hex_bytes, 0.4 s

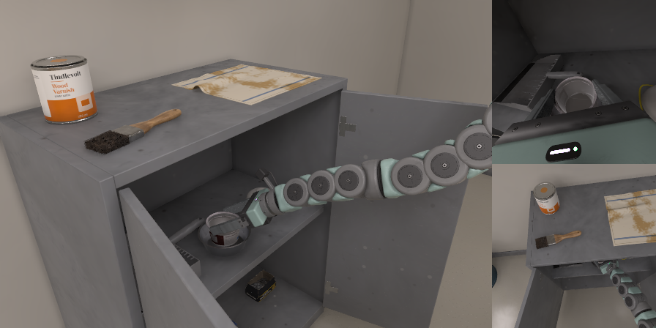R -81 612 872, -82 50 29, 33 0 94, 85. Base. Camera 695, -1 45 89, 100 3 0

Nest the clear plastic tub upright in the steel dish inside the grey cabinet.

7568008648008008003E4800800800
